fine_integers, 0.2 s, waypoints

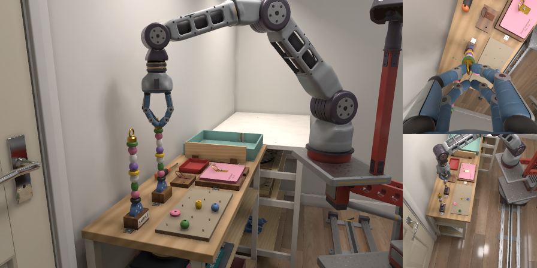R 936 152 1050, 0 0 -100, -100 -2 0, 2, tips 18 -9 146, 18 9 147, -18 8 147, -18 -6 147. Base. Camera 899 1130 1243, -9 -97 -24, -100 10 -1
93591,15157,104960,-22400,22024,44,170,1842,-870,14616,1842,900,14696,-1842,803,14708,-1842,-559,14732,0,0,0

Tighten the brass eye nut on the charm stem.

93733,15153,104960,-21617,22792,44,6,1842,-366,14416,1842,-78,14303,-1842,34,14304,-1842,446,14227,10,8,-2
